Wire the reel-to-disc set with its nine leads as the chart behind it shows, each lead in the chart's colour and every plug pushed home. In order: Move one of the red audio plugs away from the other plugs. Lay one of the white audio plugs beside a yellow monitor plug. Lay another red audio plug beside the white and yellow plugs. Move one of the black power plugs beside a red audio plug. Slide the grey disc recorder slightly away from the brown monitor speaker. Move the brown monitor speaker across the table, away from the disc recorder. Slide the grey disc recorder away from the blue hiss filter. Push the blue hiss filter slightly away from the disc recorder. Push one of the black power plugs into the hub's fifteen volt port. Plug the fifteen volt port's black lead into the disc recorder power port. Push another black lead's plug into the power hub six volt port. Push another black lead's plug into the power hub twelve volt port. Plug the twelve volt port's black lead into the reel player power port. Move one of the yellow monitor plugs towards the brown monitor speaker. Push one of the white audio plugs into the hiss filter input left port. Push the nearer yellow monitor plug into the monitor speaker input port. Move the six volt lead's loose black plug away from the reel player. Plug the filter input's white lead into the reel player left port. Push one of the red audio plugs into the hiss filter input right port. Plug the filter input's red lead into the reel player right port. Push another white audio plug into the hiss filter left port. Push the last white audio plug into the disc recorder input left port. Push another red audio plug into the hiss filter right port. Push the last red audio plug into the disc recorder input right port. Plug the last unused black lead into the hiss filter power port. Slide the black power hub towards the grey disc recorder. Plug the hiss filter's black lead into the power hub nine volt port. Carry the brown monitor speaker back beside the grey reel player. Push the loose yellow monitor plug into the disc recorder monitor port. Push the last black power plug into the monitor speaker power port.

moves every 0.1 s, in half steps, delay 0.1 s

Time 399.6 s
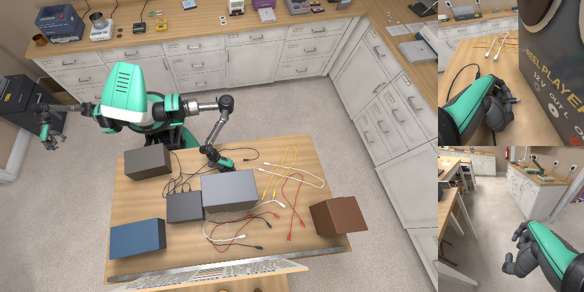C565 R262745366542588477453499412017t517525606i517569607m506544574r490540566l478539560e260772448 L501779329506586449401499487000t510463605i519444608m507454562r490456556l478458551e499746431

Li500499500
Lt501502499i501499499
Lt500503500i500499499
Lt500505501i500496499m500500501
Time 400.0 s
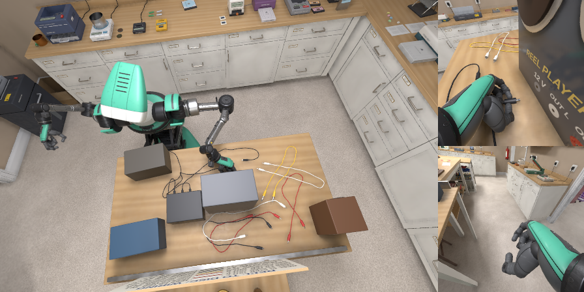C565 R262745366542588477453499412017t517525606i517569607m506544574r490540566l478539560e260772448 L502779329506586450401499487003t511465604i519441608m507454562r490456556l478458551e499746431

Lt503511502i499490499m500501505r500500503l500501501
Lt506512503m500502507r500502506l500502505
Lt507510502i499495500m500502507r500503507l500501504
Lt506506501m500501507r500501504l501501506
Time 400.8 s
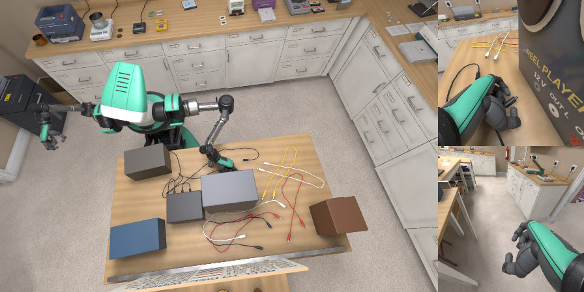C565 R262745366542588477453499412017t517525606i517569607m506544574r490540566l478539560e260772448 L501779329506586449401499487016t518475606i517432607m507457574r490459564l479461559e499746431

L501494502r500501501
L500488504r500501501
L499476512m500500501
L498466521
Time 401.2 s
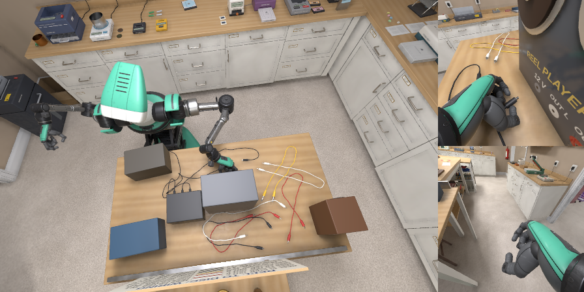C565 R262745366542588477453499412017t517525606i517569607m506544574r490540566l478539560e260772448 L501778330505586449401499487014t517473607i517432607m507457574r490460565l478461559e499746432

L497468528
L497478528
L498490521
hold
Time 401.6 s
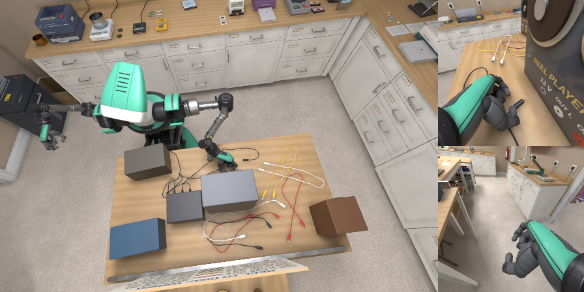C565 R262745366542588477453499412017t517525606i517569607m506544574r490540566l478539560e260772448 L501772335505586449401499487014t517473607i517432607m507457574r490460566l478461559e498747436

hold
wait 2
L500498500
L499498498
hold
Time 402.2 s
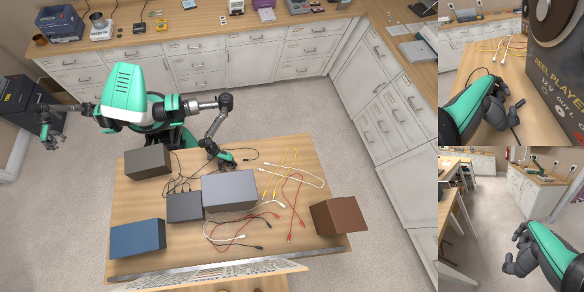C565 R262745366542588477453499412017t517525606i517569607m506544574r490540566l478539560e260772448 L501772335505586449401499487014t517473607i517432607m507457574r490460566l478461559e498747436

hold
hold
L498506496498496501500
L499512492498490501500
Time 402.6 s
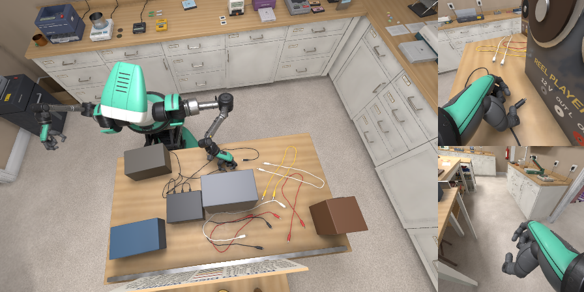C565 R262745366542588477453499412017t517525606i517569607m506544574r490540566l478539560e260772448 L501772335505586449401499487014t517473607i517432607m507457574r490460566l478461559e498747436

L499520487497486499500
L498526486497486499500
L497530488498490501500
L499526492498494501500
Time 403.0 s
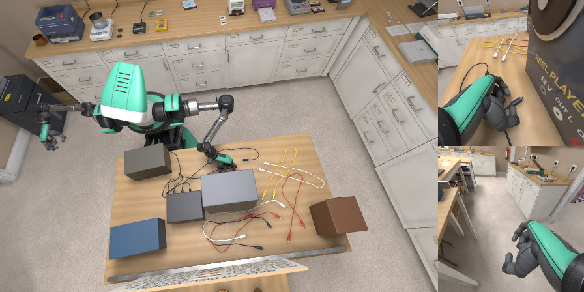C565 R262745366542588477453499412017t517525606i517569607m506544574r490540566l478539560e260772448 L500777332510585448402498478014t517473607i517432607m507457574r490460566l478461559e499746432

L500518496
L501510497
hold
hold
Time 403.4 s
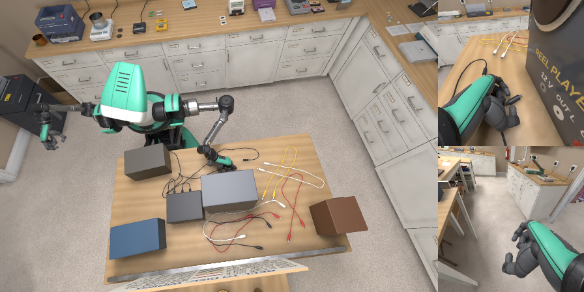C565 R262745367542588477453499412017t517525606i517569607m506544574r490540566l478539560e260772448 L500780331511585448403498476014t517473607i518432607m507457574r490460566l478461559e499745430

Lr500500501
Li499500501
Lt500498500i500502501
L500502500t500495500i500504501
L500500500i500504501
Li500505500
L499500498i500505500
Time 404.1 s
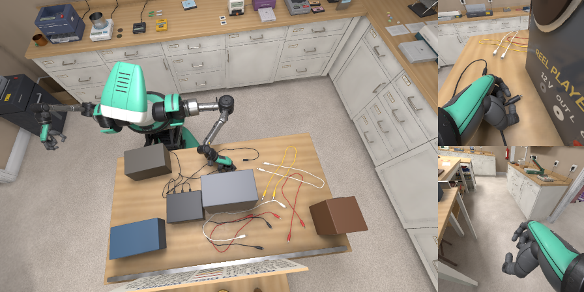C565 R262745366542588477453499412017t517525606i517569607m506544574r490540566l478539560e260772448 L501779331511585448403498476008t517469607i518436608m507457574r490460566l478461559e499745430

Lt500499500i500505500
Lt500498500i500505500
Lt500497500i500505500
L501498502t500499500i500503500
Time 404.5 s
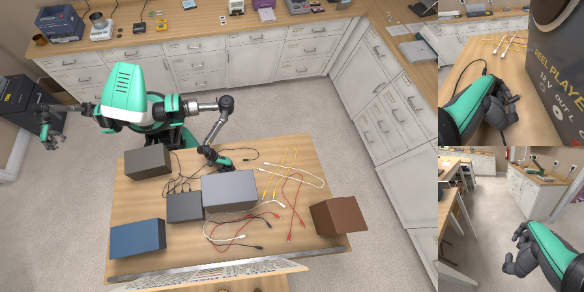C565 R262745366542588477453499412017t517525606i517569607m506544574r490540566l478539560e260772448 L500779331511585448403498476003t517468607i518441608m507457574r490460566l478461559e499745430

L501492502t501492495i502508495m500500498r500500498l501500499
L500484500t503483489i504516488m500500497r500500497l501500497
L499472503502504499500t503481489i504517488m500500497
L500464504502510499500t502488494i502513492m500500497r500500497l501500497
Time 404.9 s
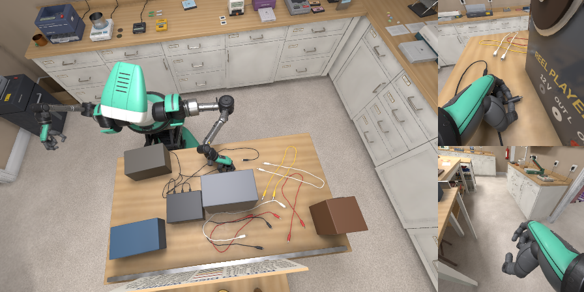C565 R262745366542588477453499412017t517525606i517569607m506544574r490540566l478539560e260772448 L500776332511585448403498477000t517465605i519443607m507457572r490460564l479461557e499745430

L502468504504514498500t502492496i502509494m500500497r500500497
L503476497504514498500m500500497r500500497l500500498
L504488489504510498500m500500497r500500497l500500498
L503496486
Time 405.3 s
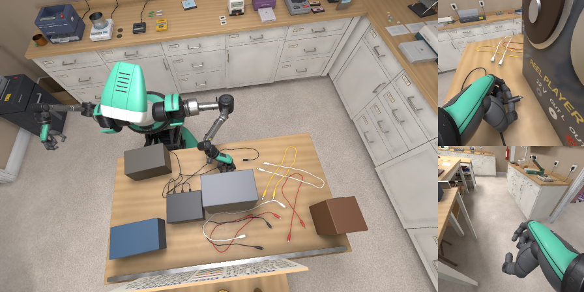C565 R262745366542588477453499412017t517525606i517569607m506544574r490540566l478539560e260772448 L501771331507586450401499485000t517465605i519443607m507457569r490460561l479461555e499745432

L500500491500502500500m500500497r500499497l500499498
hold
L500500500m500500497r500499498l500499498
hold
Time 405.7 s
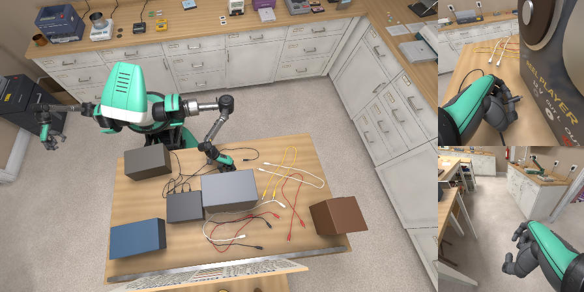C565 R262745366542588477453499412017t517525606i517569607m506544574r490540566l478539560e260772448 L501771330506586450401500487000t518465605i519443607m507457565r490459558l479460553e499745431

Lm500499498r499499499l500499499
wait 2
L501498497m500499499r500499499
L501500493
L501500488
L501500488500502500500
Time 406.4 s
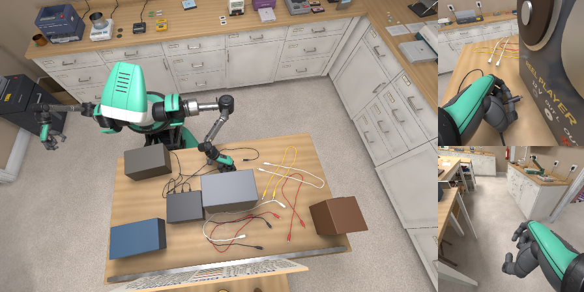C565 R262745366542588477453499412017t517525606i517569607m506544574r490540566l478539560e260772448 L501771329506586450401500487001t518465605i519443607m507455562r490458556l478459551e499744429

L501500488
L502500490
L501500488
L500500489
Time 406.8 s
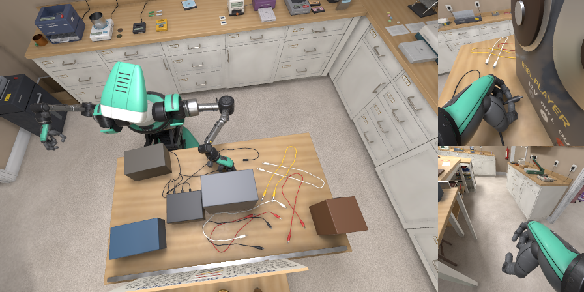C565 R262745366542588477453499412017t517525606i517569607m506544574r490540566l478539560e260772448 L501772326506586450401500488001t518465605i519443607m507455562r490458556l478459551e499744427

L500500489500502500500
L501500488
L501498488
L501498488
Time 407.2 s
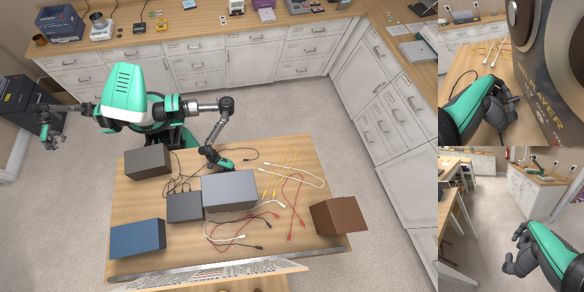C565 R262745366542588477453499412017t517525606i517569607m506544574r490540566l478539560e260772448 L501772324506586450401500488001t518465605i519443607m507455562r490458556l478459551e499743426

L501500488
L502500490
L500500491
L501498493
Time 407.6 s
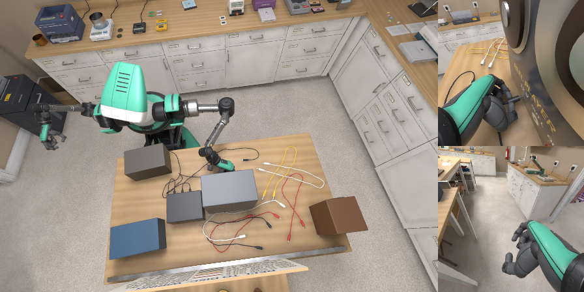C565 R262745366542588477453499412017t517525606i517569607m506544574r490540566l478539560e260772448 L502772322506586450401500489001t518465605i519443607m507455562r490458556l478459551e499742423

L501498493
L500498491t502490495i503512492
L500500491t502487494i503514491
L500500500t503484492i504517489
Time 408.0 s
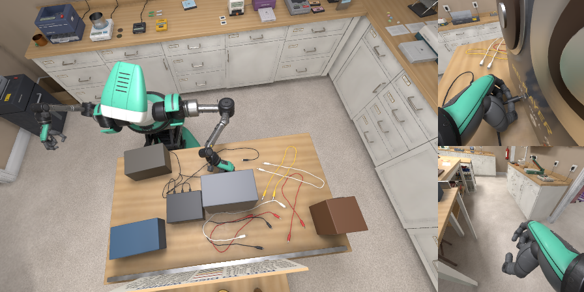C565 R262745367542588477453499412017t517525606i517569607m506544574r490540566l478539560e260772448 L502772321506586450401500489001t517465605i519443607m507455562r490458556l478459551e499742423

Lt503482490i504518487
Lr500499499
Lt504480489i505520486
hold
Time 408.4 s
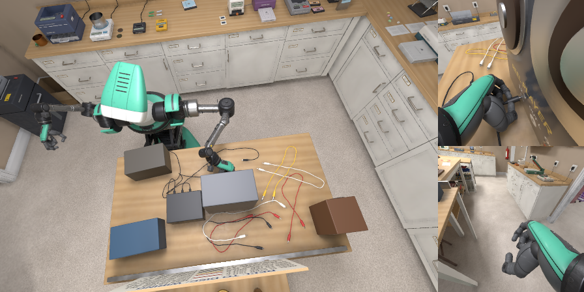C565 R262745366542588477453499412017t517525606i517569607m506544574r490540566l478539560e260772448 L502772321506586450401500489001t517465605i519443607m507455562r490457556l478459551e499742423

L499500498
Lt504479487i505522484
L498500496t505477486i506523483
L498500496500498500500i506523482
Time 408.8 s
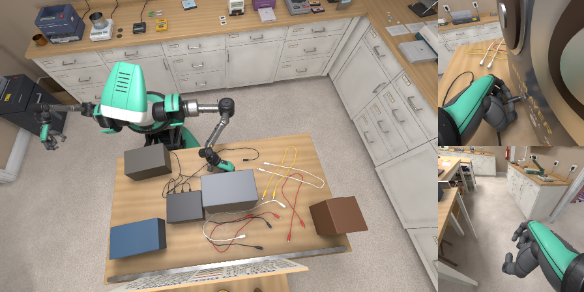C565 R262745367542588477453499412017t517525606i517569607m506544574r490540566l478539560e260772448 L502772321506586450401500488001t517465605i518443608m507455562r490457556l478459551e499742423

L499498494
L500498491
L500498489
L499500487
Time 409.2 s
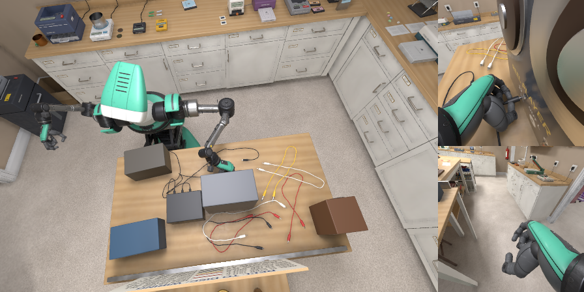C565 R262745367542588477453499412017t517525606i517569607m506544574r490540566l478539560e260772448 L502771321506586450401500487001t517465606i518443608m507455562r490457556l478459551e499742422

L499500487
L499500498
hold
hold
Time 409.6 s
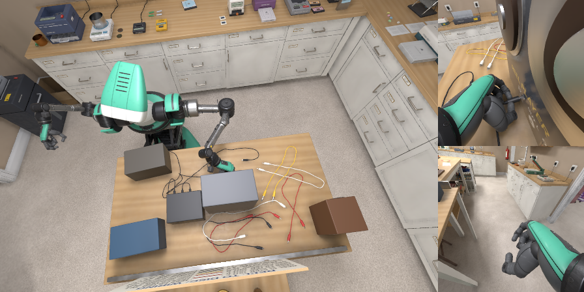C565 R262745367542588477453499412017t517525606i517569607m506544574r490540566l478539560e260772448 L502771320506586449401500487001t517465606i518443608m507455562r490457556l478459551e499742422

hold
L499500498
hold
L498500496
L498500495500498500500
L499500492500496500500
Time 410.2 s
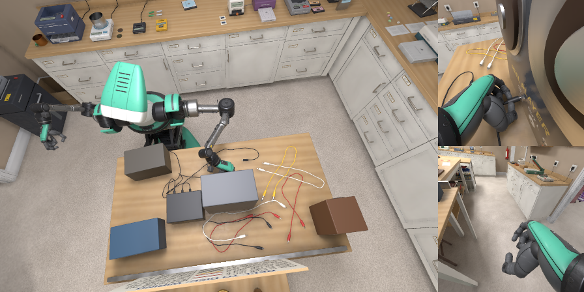C565 R262745367542588477453499412017t517525606i517569607m506544574r490540566l478539560e260772448 L502771320506586450401500487001t517465606i518443608m507455562r490457556l478459551e499742422

L499500487502496499500
L499500483500496500500
L497500479500494500500
L498500477
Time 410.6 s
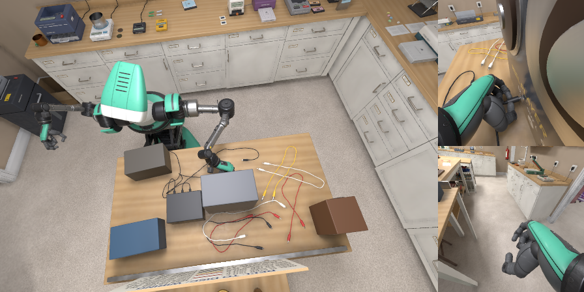C565 R262744367542588477453499412017t517525606i517569607m506544574r490540566l478539560e260772448 L502772320508586450401500483000t516464605i518443608m507455562r490457556l478459551e499741419

L500500474500496500500t505477485i505523483
L498502477500496500500
L498502477
L499502478500500500500
